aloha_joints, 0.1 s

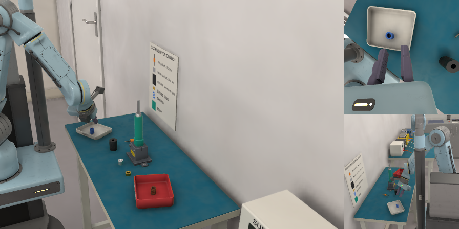R joints -60 9 6 137 48 46 45, 102 360 83, -45 38 -81, 65 76 -1, 26. Torso joints 319. Base. Camera 1323 72 669, -81 42 -41, 44 90 3
[-1.051, 0.161, 0.108, 2.390, 0.835, 0.803, 0.793, 0.36, 0.319, 0.000, 0.000, 0.000]

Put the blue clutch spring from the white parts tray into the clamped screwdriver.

[-1.080, 0.189, 0.153, 2.433, 0.919, 0.751, 0.719, 0.36, 0.319, 0.000, 0.000, 0.000]
